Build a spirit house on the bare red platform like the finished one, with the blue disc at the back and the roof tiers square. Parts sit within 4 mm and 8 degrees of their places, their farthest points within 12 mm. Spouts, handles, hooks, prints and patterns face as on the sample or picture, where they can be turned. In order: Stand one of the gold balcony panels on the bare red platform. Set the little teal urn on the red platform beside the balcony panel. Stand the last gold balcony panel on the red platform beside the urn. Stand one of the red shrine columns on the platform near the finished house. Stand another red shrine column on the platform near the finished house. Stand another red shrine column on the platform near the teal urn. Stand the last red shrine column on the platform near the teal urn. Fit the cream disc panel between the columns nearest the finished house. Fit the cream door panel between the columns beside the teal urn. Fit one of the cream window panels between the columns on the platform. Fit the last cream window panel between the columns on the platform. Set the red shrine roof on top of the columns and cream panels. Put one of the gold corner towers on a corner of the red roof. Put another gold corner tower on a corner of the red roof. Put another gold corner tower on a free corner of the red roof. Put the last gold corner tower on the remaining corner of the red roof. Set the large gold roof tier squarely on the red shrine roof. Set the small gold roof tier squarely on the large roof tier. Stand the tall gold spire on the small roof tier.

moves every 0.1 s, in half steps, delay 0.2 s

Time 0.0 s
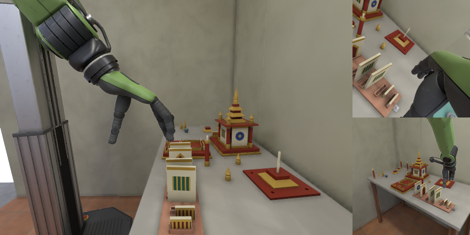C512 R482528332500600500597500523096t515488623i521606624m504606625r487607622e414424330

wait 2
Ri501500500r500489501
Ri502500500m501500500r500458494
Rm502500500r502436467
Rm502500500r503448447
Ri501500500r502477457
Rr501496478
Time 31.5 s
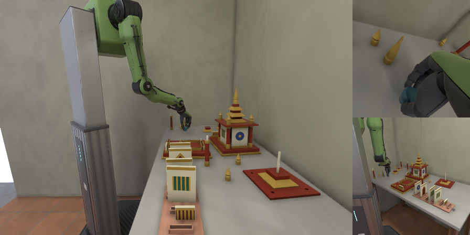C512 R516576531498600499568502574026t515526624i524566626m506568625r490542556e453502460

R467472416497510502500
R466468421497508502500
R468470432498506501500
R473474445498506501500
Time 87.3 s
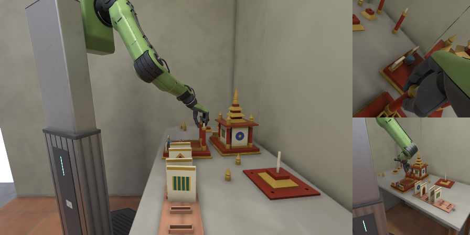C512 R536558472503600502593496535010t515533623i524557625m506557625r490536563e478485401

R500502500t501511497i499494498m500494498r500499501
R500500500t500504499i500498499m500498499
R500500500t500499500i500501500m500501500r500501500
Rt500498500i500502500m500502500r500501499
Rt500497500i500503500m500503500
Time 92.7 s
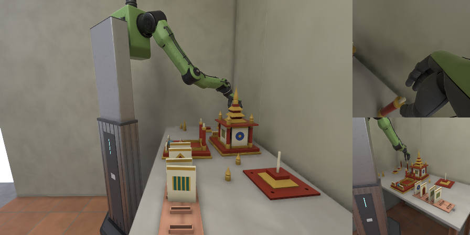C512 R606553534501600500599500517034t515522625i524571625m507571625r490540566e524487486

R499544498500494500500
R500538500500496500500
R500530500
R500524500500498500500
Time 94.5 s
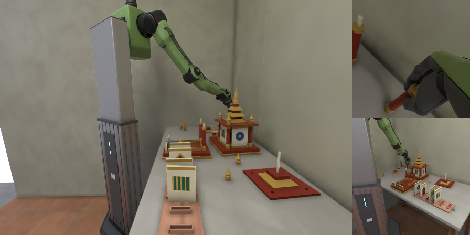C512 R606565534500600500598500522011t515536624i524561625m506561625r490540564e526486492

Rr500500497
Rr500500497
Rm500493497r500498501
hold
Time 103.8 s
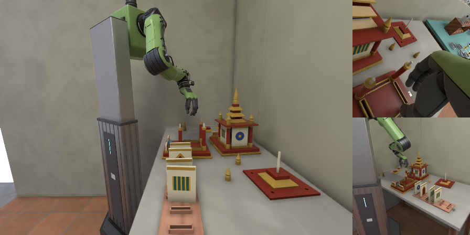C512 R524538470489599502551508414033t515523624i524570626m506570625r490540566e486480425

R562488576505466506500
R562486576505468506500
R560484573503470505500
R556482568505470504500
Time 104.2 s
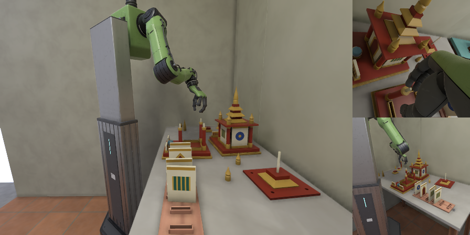C512 R537536486483598502571514431033t515523624i524570626m506570625r490540566e494488439

R546482558504474502500
R537484548503480500500
R526488533501486502500
R515490521501492502500
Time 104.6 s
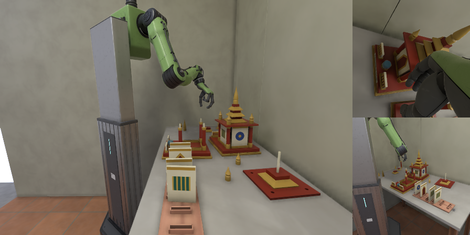C512 R548532500480598500583517447033t515523624i524570626m506570625r490540566e502492450

R507494510502496499500
hold
R500500500500500500500
hold
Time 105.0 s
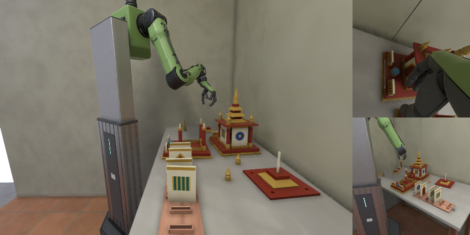C512 R552530504479598500586518452033t515523624i524570626m506570625r490540566e503493453

R499500498
B509500490
B523499474
B532499461
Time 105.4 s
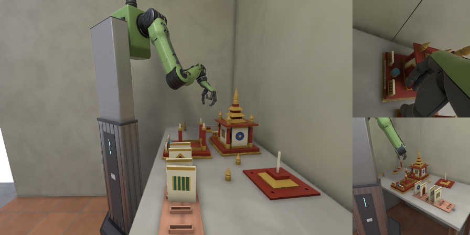C512 R552530504479598500586518452033t515523624i524570626m506570625r490540566e504493453

B529499464
B517500480
hold
hold
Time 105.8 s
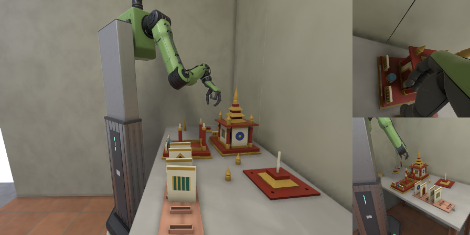C512 R561531502479598501581518444033t515523624i524570626m506570625r490540566e507493455

R491496494
hold
hold
hold
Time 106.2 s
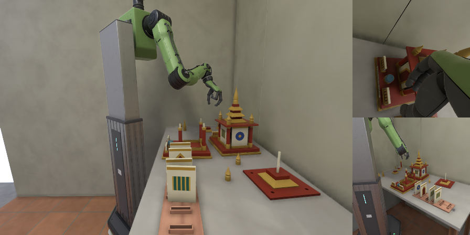C512 R560530500480598502581518444033t515523624i524570626m506570625r490540566e507493455

hold
hold
hold
hold
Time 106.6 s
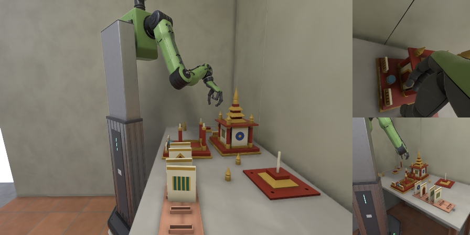C512 R560531501479598502581518444033t515523624i524570626m506570625r490540566e507493455

R502508503e500508500
R500522500e500522500
R499536498e500536500
R499548498e497542500
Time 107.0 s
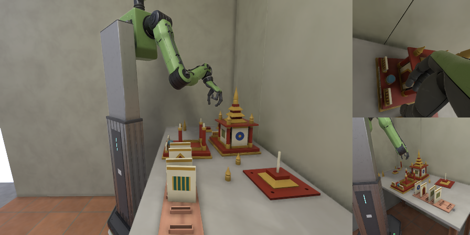C512 R560532501479598502581518444033t515523624i524570626m506570625r490540566e507495455

R500552500e497544500
R500548503e498544501
R500542503e501544502
R500538503e501542502
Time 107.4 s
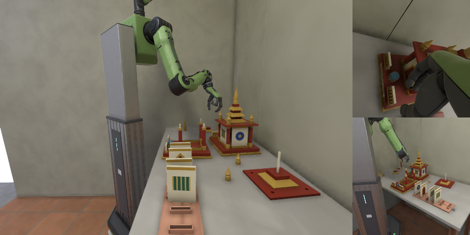C512 R560543501479598502581518444033t515523624i524570626m506570625r490540566e506504455

R500528500e504538502
R500512500e503520500
hold
hold
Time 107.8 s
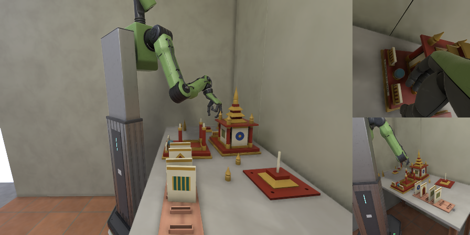C512 R560550501479598502581518444033t515523624i524570626m506570625r490540566e507512455

hold
hold
R510504510500496500500i500501500m500501501
R524506523503490500500m500501501
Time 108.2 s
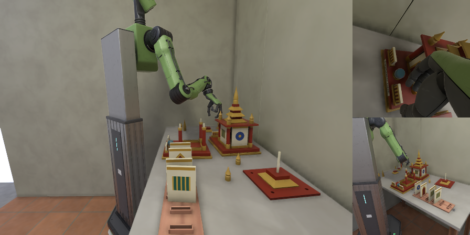C512 R560550501479598502581518444033t515523624i524570626m506570625r490540566e507512455

R537510538506484501500m500501500
R548512554506478501500
R559512566507472500500
R565512574509468499500
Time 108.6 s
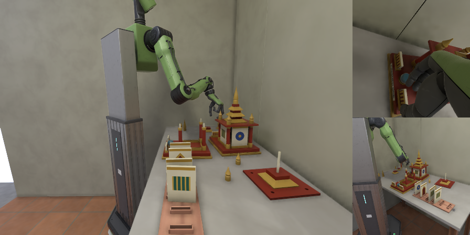C512 R566551507478598502585520452034t515523624i524571626m506571626r490540566e510513462

R566510578508466497500
R564504579508464497500
R560500580506464495500
R558498581507466493500
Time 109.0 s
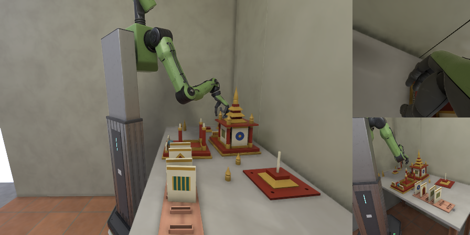C512 R581554523478598502594522475034t515523624i524571626m506572625r490540566e518514477

R558494581506466491500
R554490582506466491500
R548488581505466489500
R547486579503466488500
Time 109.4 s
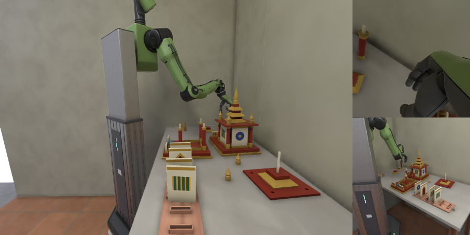C512 R595553544483598501598517505034t515523624i524571626m506572625r490540566e524511492

R546484581503466488500
R541484581502468486500
R534488574502470486500
R528492563502474486500
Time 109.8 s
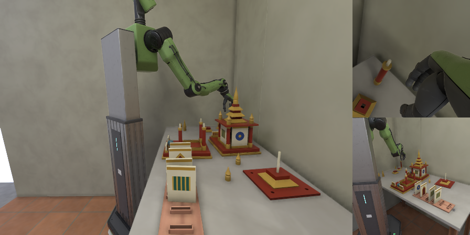C512 R604550559490600499596509528034t515523624i524571626m506572625r490540566e530505506

R519500548502480489500
R511508532501486492500
R504508516
hold
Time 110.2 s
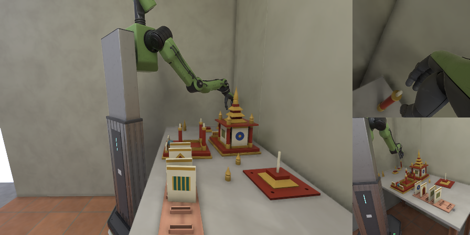C512 R610549572499600499590501545034t515523624i524571626m506572625r490540566e533500513

R500500500
hold
R500504500
R500518500
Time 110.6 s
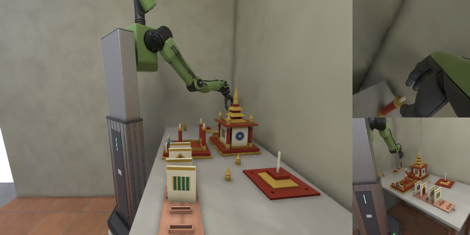C512 R610550573500600500589500546034t515523624i524571626m506572625r490540566e533500514

R500536500500498500500
R500546500
R500546500
R500538500
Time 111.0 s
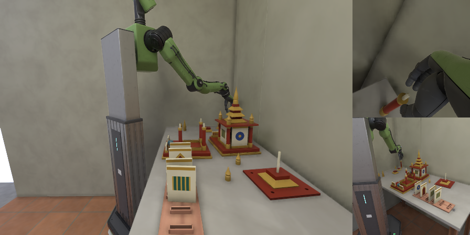C512 R611558573500600500588500547034t515523624i524571626m506572625r490540566e533499515

R500530500500498500500
R500524500
R500520500
R500512500
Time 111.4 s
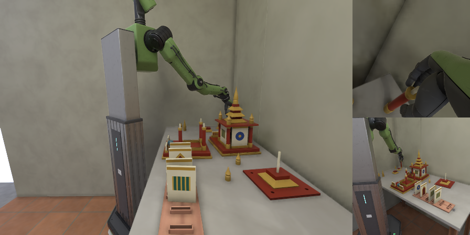C512 R611565573500600500588500548034t515523624i524571626m506572625r490540566e534498516

hold
hold
hold
Rt500507501i500491500m500492500
Rt500511501i500487500m500488500
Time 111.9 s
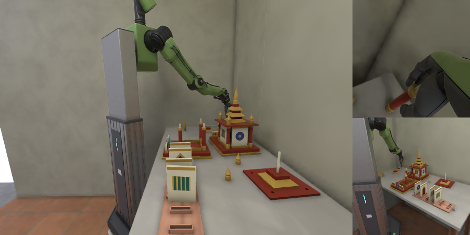C512 R611565573500600500588500548034t515523624i524571626m506572625r490540566e534498517

Rt500511500i500488500m500488500
Rt500505500m500495500
Rt500501499i500498499
Rt501507497i499496498m500498498r500500499
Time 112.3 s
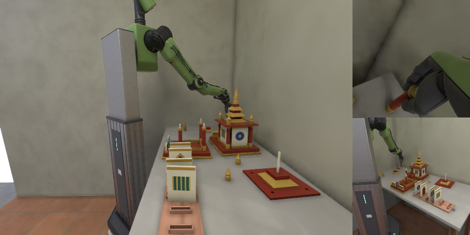C512 R611565573500600500588500548013t515532625i524560626m506560626r490540566e534498517

Rt502514495i499494497m500495497r500500497
Rt502517494i498492497m500493496
Rt501515495r500500497
Rm499494498r500500497
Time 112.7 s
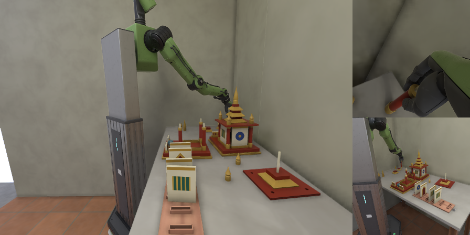C512 R611566573500600500588500548011t515534623i524559625m506559624r490540564e534498517

hold
Rr500500497
Ri499491497r500500497
Rm500494497r500498501
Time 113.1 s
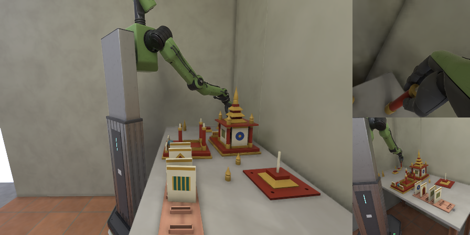C512 R611566573500600500588500548010t515534623i523559625m506559625r490540560e534498517

hold
hold
Rt502514496i498492498r500499502
Rr500499502
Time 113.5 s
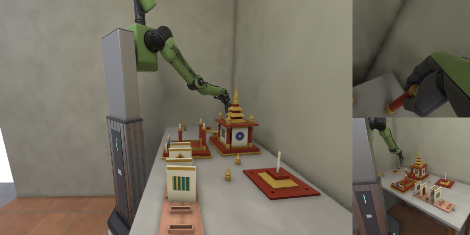C512 R611565573500600500588500548010t515534623i524559625m506559624r490538561e534498517

Rr500498501
hold
hold
hold
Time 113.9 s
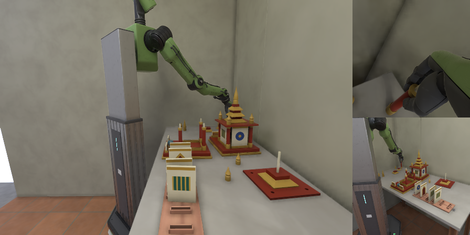C512 R611565573500600500588500548010t515534624i523559626m506559624r490536563e534498517

hold
R500486500
R499472498500502500500
R495464486500504500500
R489464474500504497500
R480476458500506497500
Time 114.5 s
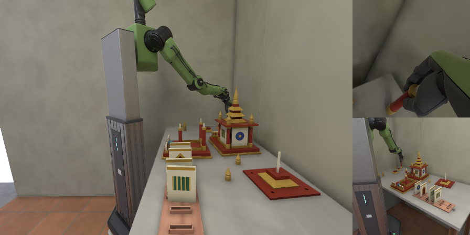C512 R610562572500600500588500547010t515534624i523559626m506559624r490536563e533500514

R472488444500508497500
R462496434501506494500
R453500428501504494500
R443502428501504494500
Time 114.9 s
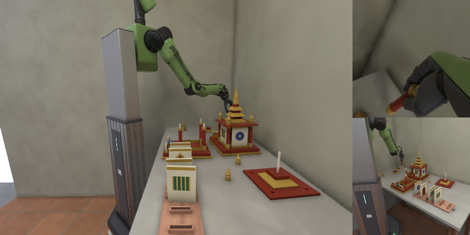C512 R606557562503600500591497542010t515534624i523559626m506559624r490536563e525509501

R436500428501504494500
R427498429501502494500
R424492432503498493500
R418488438504498495500
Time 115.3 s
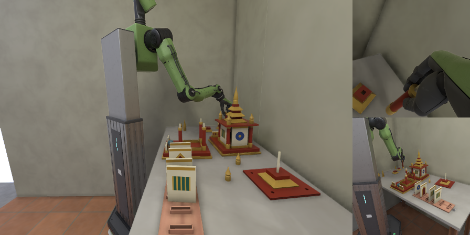C512 R593557546507600501591493540010t515534624i523559626m506559624r490536563e513516481

R415484443503496498500
R415482450503496498500
R418480458504494499500
R427480466503494500500
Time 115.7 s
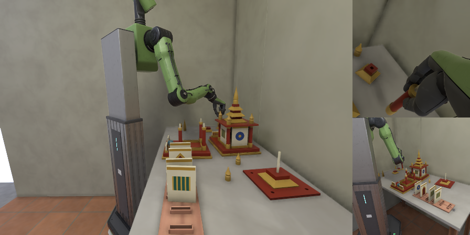C512 R575554532511599504590488542010t515534624i523559626m506559624r490536563e500515460

R440482474503496500500
R457486484501496502500
R471492491501498502500
R486496498
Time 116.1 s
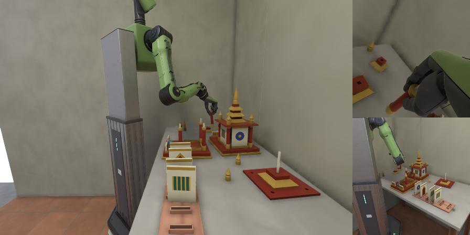C512 R561549525511599507588487545010t515534624i523559626m506559624r490536563e492512448

hold
R498500501
hold
B499500500
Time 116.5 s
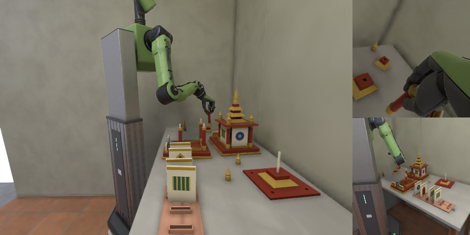C512 R558549524510599508588487545010t515534624i523559626m506559624r490536563e491511447

B491500497
B477500491
R495498496 B462500488
B452500486
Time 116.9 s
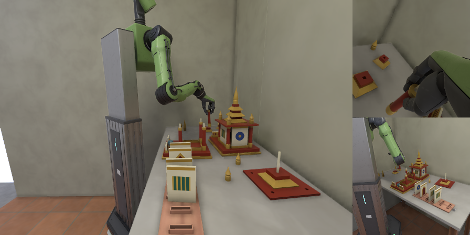C512 R556549520510599507589488544010t515534624i523559626m506559624r490536563e487511443

B446500483
B447500481
B453500482
B465500486
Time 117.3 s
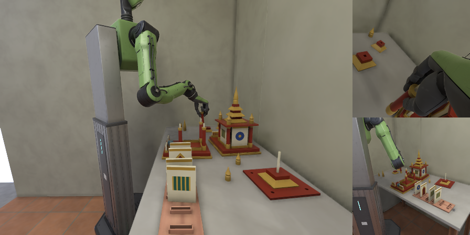C512 R538548498511599507591487539010t515534624i523559626m506559624r490536563e467511426

B480500492
hold
hold
hold
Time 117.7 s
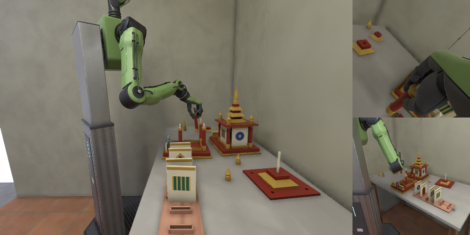C512 R530548488511599507592487537010t515534624i523559626m506559624r490536563e457511418

hold
hold
hold
hold
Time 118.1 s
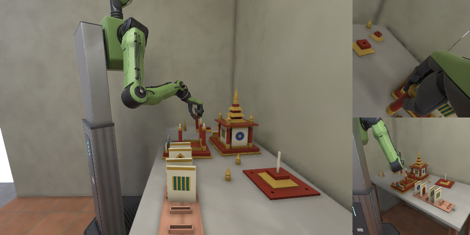C512 R531549489511599507592487536010t515534624i523559626m506559624r490536563e458511418

hold
hold
hold
R484496484498500501500
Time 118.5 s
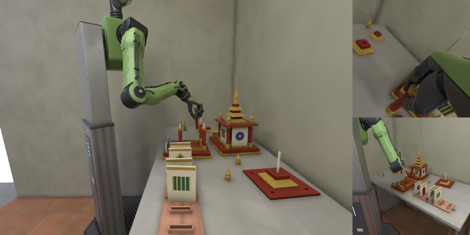C512 R531549489511599507592488536010t515534624i523559626m506559624r490536563e457511418

R468492469498498501500
R447486454497494502500
R430484447496492505500
R421484451496490508500
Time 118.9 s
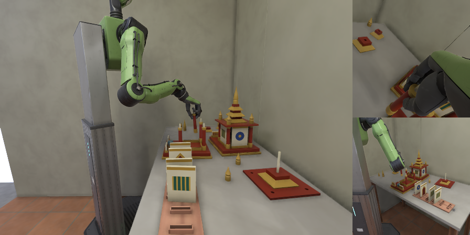C512 R525547483510599505592489538010t515534624i523559626m506559624r490536563e455505409

R422490460497490510500
R439504473500490510500
R458518483500492507500
R477526492
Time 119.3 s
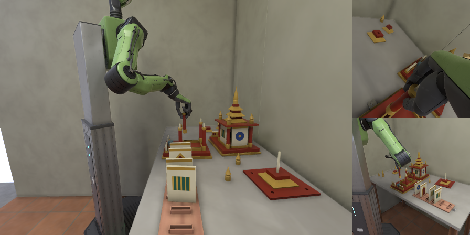C512 R509545474503600504589495545010t515534624i523559626m506559624r490536563e453492394

R490528497
R497518500
hold
hold
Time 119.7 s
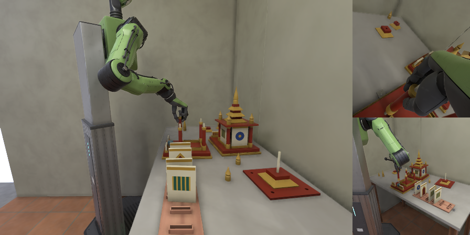C512 R506550473501600504588497547010t515534624i523559626m506559624r490536563e448492394

hold
R502504499
R503506500
R501508502
R501508502
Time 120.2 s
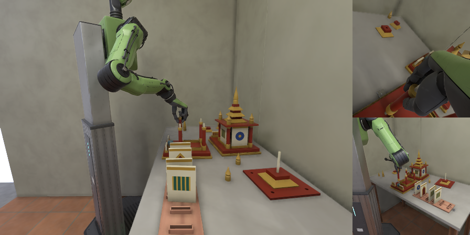C512 R506551472501600504588497547010t515534624i523559626m506559624r490536563e448493395

R500508500
R500508500
R500508500
R500508500
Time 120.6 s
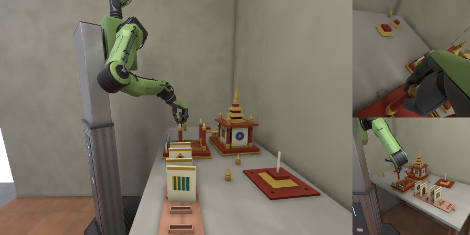C512 R507553473501600504588497547010t515534624i523559626m506559624r490536563e447494396

hold
hold
hold
R500508500
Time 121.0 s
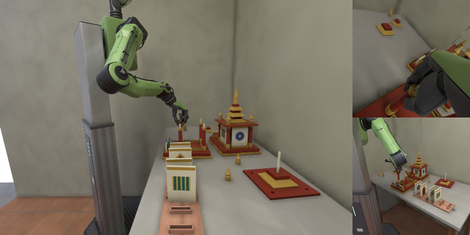C512 R507554473501600504588497547010t515534624i523559626m506559624r490536563e446494396

R500516500
hold
R500506500
hold
hold
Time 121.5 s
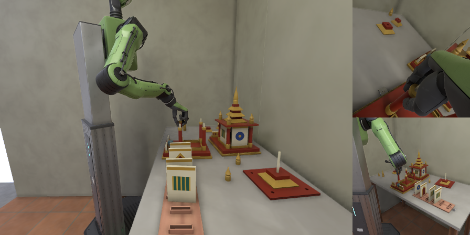C512 R507556473501600504588497547010t515534624i523559626m506559624r490536563e445495397

R500508500
R500516500
R500520500
R500518500
R500512500
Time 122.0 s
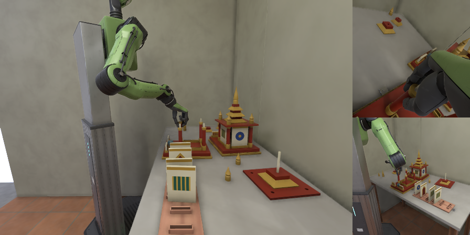C512 R507558473501600504588497547010t515534624i523559626m506559624r490536563e444496399

R500510497
hold
hold
R502504499t501511497i499494498m500496498r500499502
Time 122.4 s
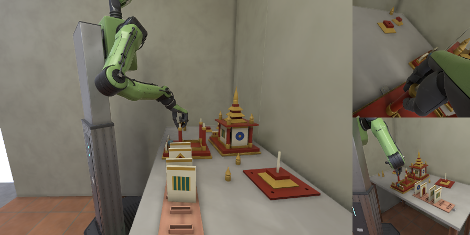C512 R506559473502600505588496547010t515534624i523559626m506559624r490536563e443496399

R500500500500500500500t500504499i500498499m500499499r500500501
Rt500499500i500501500m500501500r500500499
Rt500498500i500502500m500502500r500501499
Rt500497500i500503500m500503500
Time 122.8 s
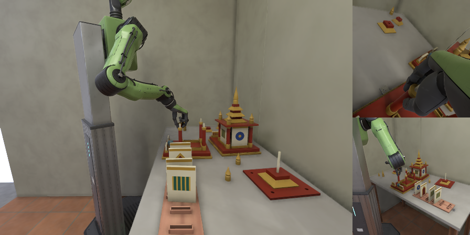C512 R506558473501600505588497547012t514533624i524560626m506560624r490536563e443496399

R500498500t500496500i500504500m500504500
R500486500497500500500t500494500i500508500m500506501r500502502
R498474501496500501500t501496500i500506500r500503502
R497466502496502501500r500503502
R496464501496504501500r500502502
